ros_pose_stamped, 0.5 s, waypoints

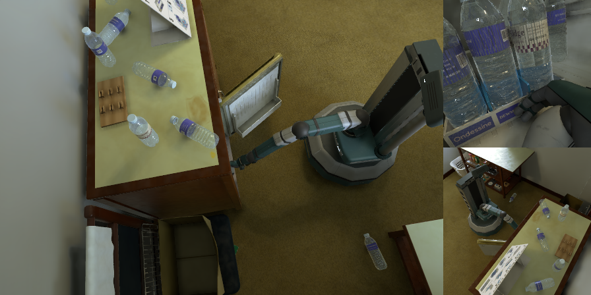R 856 141 209, 50 63 -60, 76 -65 -5, 72, tips 15 3 124, 21 90 125, 4 90 125. Base. Camera 712 637 2001, 7 -36 -93, -99 10 -12
pose: {position: {x: 0.8556, y: 0.1408, z: 0.2089}, orientation: {x: -0.816, y: -0.366, z: -0.397, w: 0.206}}
gripper: {position: 0.0720}
thumb: {thumb_x: 0.0154, thumb_y: 0.0031, thumb_z: 0.1242}
index: {index_x: 0.0206, index_y: 0.0899, index_z: 0.1254}
middle: {middle_x: 0.0042, middle_y: 0.0903, middle_z: 0.1254}
base: {forward: 0.0000, left: 0.0000, turn_left: 0.000}

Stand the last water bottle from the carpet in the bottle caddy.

pose: {position: {x: 0.8669, y: 0.1416, z: 0.2116}, orientation: {x: -0.813, y: -0.367, z: -0.403, w: 0.207}}
gripper: {position: 0.0787}
thumb: {thumb_x: 0.0155, thumb_y: 0.0030, thumb_z: 0.1242}
index: {index_x: 0.0242, index_y: 0.1023, index_z: 0.1236}
middle: {middle_x: 0.0040, middle_y: 0.0905, middle_z: 0.1257}
